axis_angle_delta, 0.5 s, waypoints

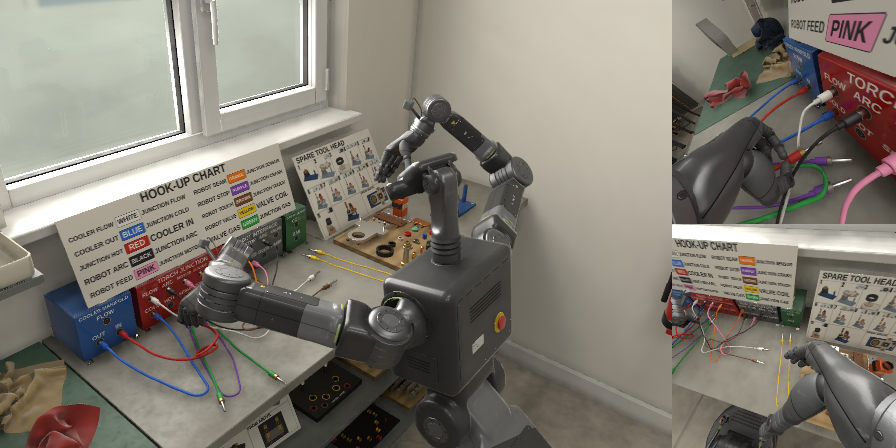R 396 -281 332, -27 55 -79, 94 -3 -34, 96, tips 15 -12 123, 21 106 124, 4 106 125, -13 107 122, -28 104 102. L 597 298 43, 22 0 -98, -3 -100 -1, 0, tips 18 -35 109, 19 -52 109, 7 -45 62, -10 -44 55, -22 -42 50. Base. Camera -433 986 974, 56 -68 -47, -77 -64 2

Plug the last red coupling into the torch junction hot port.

right position: 0.0 0.0 0.0; rotation: 0.97 0.19 0.14 0.1; thumb: 0.0 0.0 0.0
left position: 3.5 -1.2 -1.4; rotation: -0.36 -0.25 0.90 0.9; gripper: 0.0; thumb: 0.3 -2.5 -1.9; index: 0.5 2.1 -1.7; middle: 0.0 0.0 0.0; ring: 0.0 0.1 0.0; little: 0.0 -0.1 0.0
base: 0.0 0.0 0.0
